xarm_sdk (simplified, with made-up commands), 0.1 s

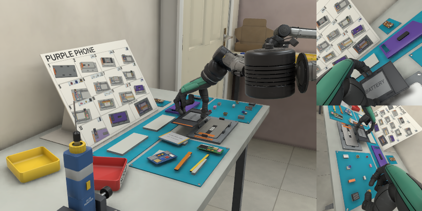R 482 -321 951, 0 0 -100, 70 72 0, 5, tips 18 32 107, 18 62 108, 6 43 74, -10 40 66, -21 39 60. L 609 7 905, 1 0 -100, -100 0 -1, 58, tips 13 -9 124, 23 -81 126, 7 -84 126, -10 -42 56, -22 -42 51. Base. Camera 216 945 1263, 46 -83 -31, -87 -49 1
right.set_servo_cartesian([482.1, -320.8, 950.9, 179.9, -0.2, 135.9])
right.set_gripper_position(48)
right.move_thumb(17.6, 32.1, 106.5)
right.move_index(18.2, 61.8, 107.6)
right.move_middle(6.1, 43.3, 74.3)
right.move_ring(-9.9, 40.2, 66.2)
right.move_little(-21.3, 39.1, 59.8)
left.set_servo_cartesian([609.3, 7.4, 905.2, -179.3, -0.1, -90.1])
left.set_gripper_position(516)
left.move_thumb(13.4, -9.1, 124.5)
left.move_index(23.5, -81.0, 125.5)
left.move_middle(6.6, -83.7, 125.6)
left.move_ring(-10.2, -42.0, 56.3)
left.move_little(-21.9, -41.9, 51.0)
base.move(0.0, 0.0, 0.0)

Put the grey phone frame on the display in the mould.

right.set_gripper_position(45)
right.move_thumb(17.6, 32.3, 105.7)
right.move_index(18.1, 61.2, 107.7)
right.move_middle(6.1, 43.3, 74.2)
right.move_ring(-10.0, 40.3, 66.9)
right.move_little(-20.5, 39.1, 59.3)
left.set_servo_cartesian([568.5, -4.9, 900.8, -180.0, -0.1, -89.6])
left.set_gripper_position(385)
left.move_thumb(15.7, -29.7, 122.3)
left.move_index(22.5, -72.2, 124.6)
left.move_middle(6.5, -73.7, 123.5)
left.move_ring(-10.5, -42.3, 56.1)
left.move_little(-21.6, -42.1, 50.7)
base.move(0.1, 0.1, 0.0)
